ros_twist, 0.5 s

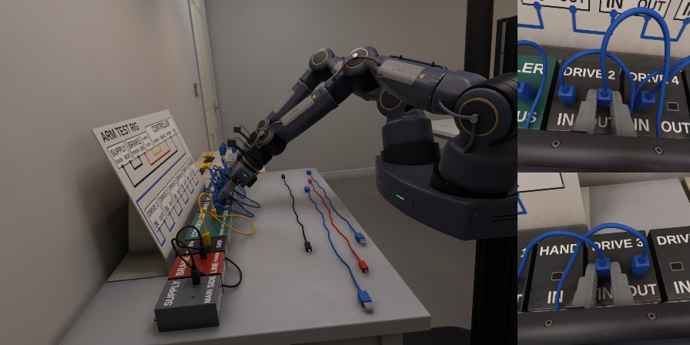R 623 -454 64, 75 -1 -66, -1 -100 0, 15. L 626 -154 65, 75 -1 -67, -1 -100 0, 15. Base. Camera 505 812 371, 0 -97 -25, -99 2 -10

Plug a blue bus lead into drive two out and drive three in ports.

right_twist: {linear: {x: 0.002, y: -0.001, z: 0.018}, angular: {x: -0.01, y: -0.02, z: 0.00}}
right_gripper: {position: 0.025}
left_twist: {linear: {x: 0.002, y: -0.001, z: 0.016}, angular: {x: 0.00, y: -0.01, z: 0.00}}
left_gripper: {position: 0.027}
cmd_vel: {linear: {x: 0.000, y: 0.000}, angular: {z: 0.000}}
